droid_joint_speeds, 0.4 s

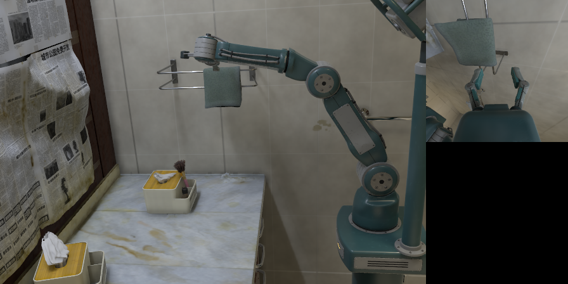R joints -4 23 55 -71 97 -9, 542 -150 566, 1 -94 -35, 0 -35 94, 49. Base. Camera 276 1415 873, 18 -92 -36, -98 -16 -7

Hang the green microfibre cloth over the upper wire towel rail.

[-0.01, -0.01, 0.01, -0.01, 0.01, 0.01, 0.30, 0.000, 0.000, 0.000]
